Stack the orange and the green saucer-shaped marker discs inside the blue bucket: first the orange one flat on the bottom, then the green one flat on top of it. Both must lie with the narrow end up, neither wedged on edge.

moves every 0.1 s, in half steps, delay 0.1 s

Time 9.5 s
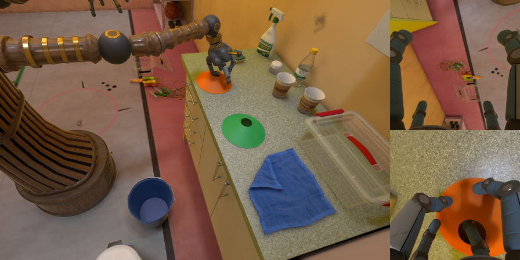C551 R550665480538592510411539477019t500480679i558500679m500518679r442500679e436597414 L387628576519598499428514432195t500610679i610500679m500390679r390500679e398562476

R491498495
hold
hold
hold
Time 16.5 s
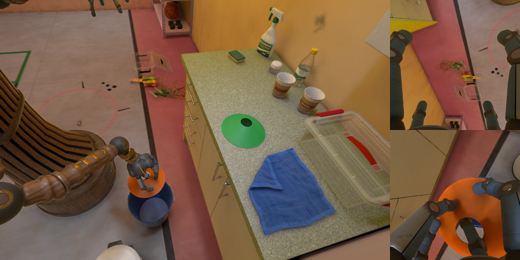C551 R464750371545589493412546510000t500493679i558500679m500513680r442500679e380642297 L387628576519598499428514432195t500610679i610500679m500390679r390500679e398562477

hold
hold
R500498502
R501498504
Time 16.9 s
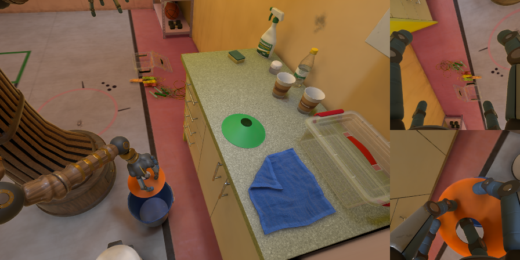C551 R464750371545589493412546510000t500493679i558500679m500513680r442500679e380642297 L387628576519598499428514432195t500610679i610500679m500390679r390500679e398562476

R501496504
hold
hold
hold
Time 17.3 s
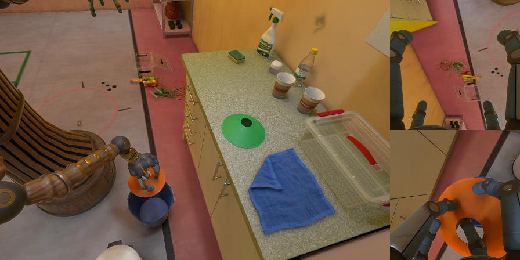C551 R464750371545589493412546510000t500493679i558500679m500513680r442500679e381642297 L387628576519598499428514432195t500610679i610500679m500390679r390500679e398562477

R498500500 L498502502
R498508500e499514504 L498508502e500510500
R498518502e499524504 L496520501e500520500
R498528502e502532502 L496530501e500532500
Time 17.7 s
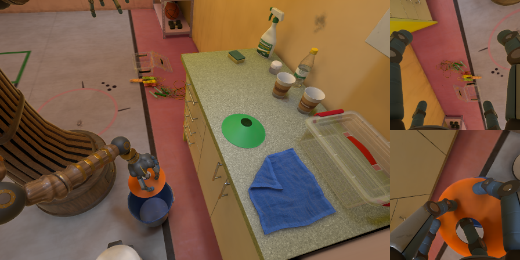C551 R464753371545589493412546510000t500493679i558500679m500513680r442500679e380645298 L387630576519598499428514432195t500610679i610500679m500390679r390500679e398564477

R500536500e504538502 L498536502e500540498
R500544500e503544504 L498544502e500546498
R498546502e503546504 L498550502e502550498
R498542502e504544502 L498546502e502548500
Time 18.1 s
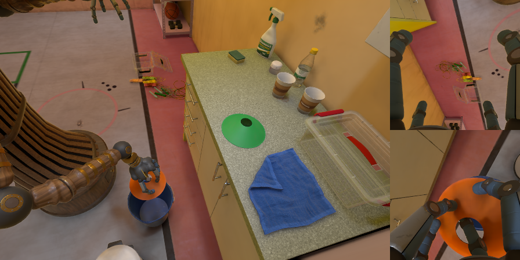C551 R464763371545589493412546510000t500493679i558500679m500513680r442500679e380654298 L387640576519598499428514432195t500610679i610500679m500390679r390500679e398574477

R498540500e502544502 L498542502e500544498
R498538500e502542502 L496540501e500544498
R498536500e504540502 L496538499e500542498
R500536500e504540502 L498538500e500542498
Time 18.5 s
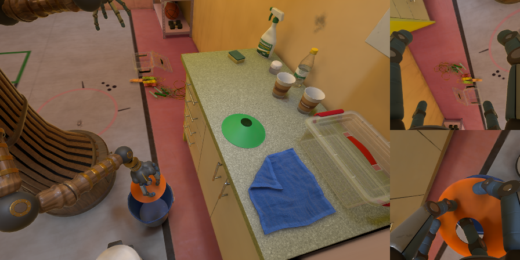C551 R464772371545589493412546510000t500493679i558500679m500513680r442500679e380663298 L387649576519598499428514432195t500610679i610500679m500390679r390500679e398583477

R500536500e504540502 L498538502e500542500
R498538502e504542502 L498540502e500544500
R498540502e504542502 L498542502e500544500
R498538500e504542502 L498540502e500544498
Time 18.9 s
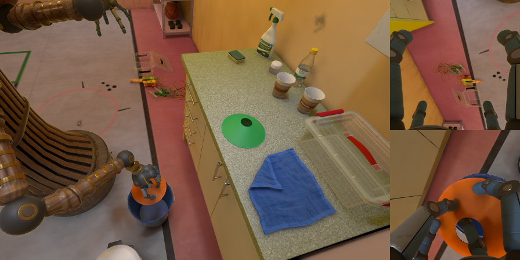C551 R464781371545589493412546510000t500493679i558500679m500513680r442500679e380672298 L387659576519598499428514432195t500610679i610500679m500390679r390500679e398592477

R500536500e502542502 L496538501e500544500
R500536500e502542502 L496540501e500544498
R498538500e504542502 L498540502e500544498
R498540500e504542502 L498542500e500544498
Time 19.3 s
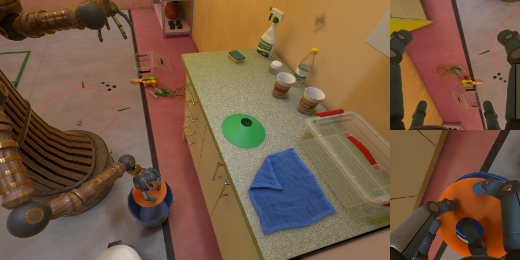C551 R464789371545589493412546510000t500493679i558500679m500513680r442500679e380679298 L386666576519598499428514432195t500610679i610500679m500390679r390500679e399599477

R498540502e503542504 L498542500e500544498
R498536502e504540502 L498538502e500542500
R498538502e502542502 L498540502e500544500
R500538500e502542502 L498540502e500544500
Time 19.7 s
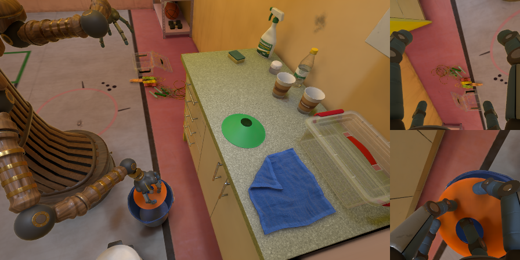C551 R464799371545589493412546510000t500493679i558500679m500513680r442500679e380690298 L387677576519598499428514432195t500610679i610500679m500390679r390500679e398610477

R500536500e502540502 L498538502e500542500
R500528500e504536501 L498530502e498536500
R498518500e504528499 L498520502e498528498
R498508500 L498510500e498516498
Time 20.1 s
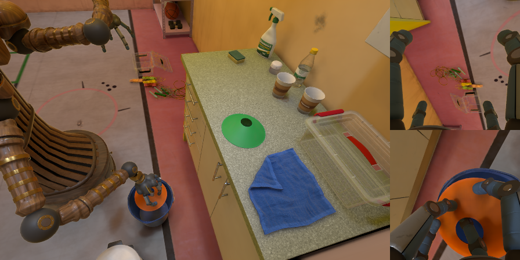C551 R464806371545589493412546510000t500493679i558500679m500513680r442500679e380698297 L387684576519598499428514432195t500610679i610500679m500390679r390500679e398618477

Le500506498
L496500501
hold
hold
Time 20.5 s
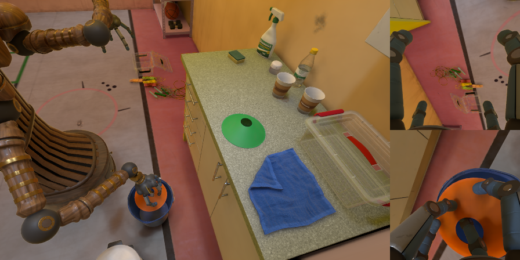C551 R464806371545589493412546510000t500493679i558500679m500513680r442500679e380698297 L386684576519598499428514432195t500610679i610500679m500390679r390500679e398618477

R498500502
R496514503
R491532505
R489556505
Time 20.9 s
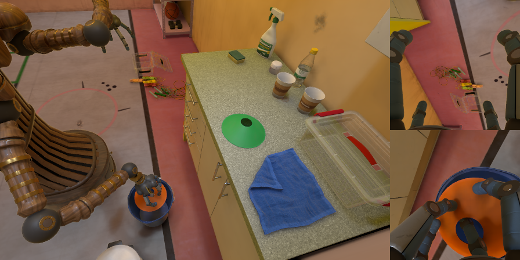C551 R463809372545589493412546510000t500493679i558500679m500513680r442500679e380699298 L386684576519598499428514432195t500610679i610500679m500390679r390500679e398618477

R491578505500502498500
R494592503
R496596501e491556537
R496596499e491556541
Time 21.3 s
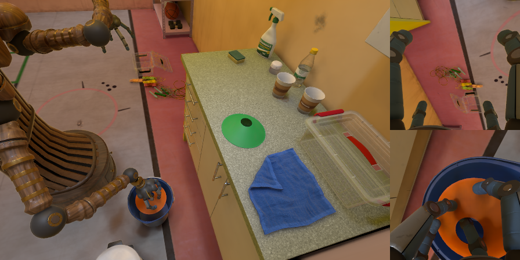C551 R462830372545589493412546511000t500493679i558500679m500513680r442500679e379711305 L387684576519598499428514432195t500610679i610500679m500390679r390500679e398618477

R498596502e494554544
R500594502e496550546
R498592500e496550550
R498590500e497548552
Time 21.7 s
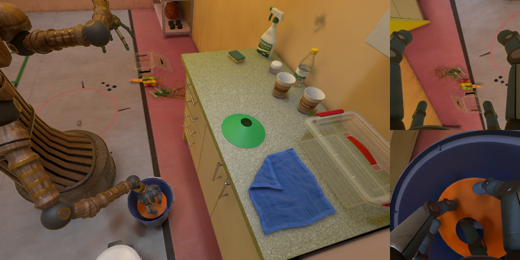C551 R462851372545589493412546511000t500493679i558500679m500513680r442500679e378723316 L387684576519598499428514432195t500610679i610500679m500390679r390500679e398618476

R500590500e499548556
R500588500e500546561
R500584500e499544566
R498574500e500538564
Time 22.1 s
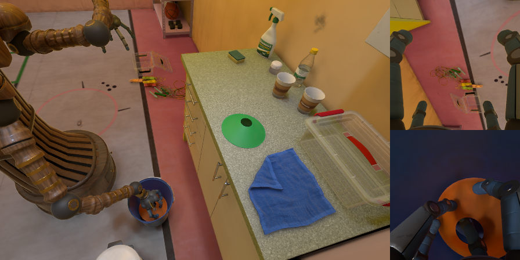C551 R462871372545589493412546511000t500493679i558500679m500513680r442500679e378733329 L387684576519598499428514432195t500610679i610500679m500390679r390500679e398618476

R498564500e502534561
R500552500e503528553
R500540502e504522547
R502528500e503516539
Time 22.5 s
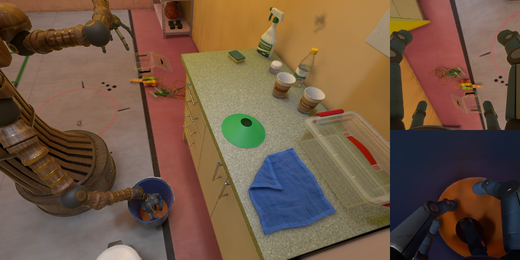C551 R462884372545589493412546511000t500493679i558500679m500513680r442500679e378739340 L387684576519598499428514432195t500610679i610500679m500390679r390500679e398618476

R500524500e504512535
R500520500e504510533
R498516500e502510529
R500508500500500500500
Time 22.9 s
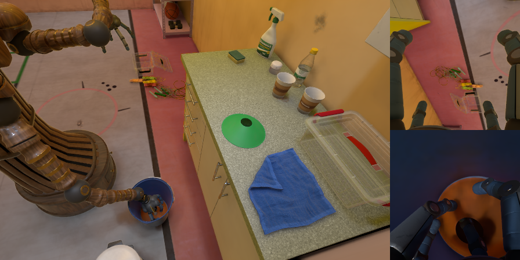C551 R462889372545589493412546511000t500493679i558500679m500513680r442500679e379741346 L387684576519598499428514432195t500610679i610500679m500390679r390500679e398618476

hold
hold
hold
Rt500495502m500503501
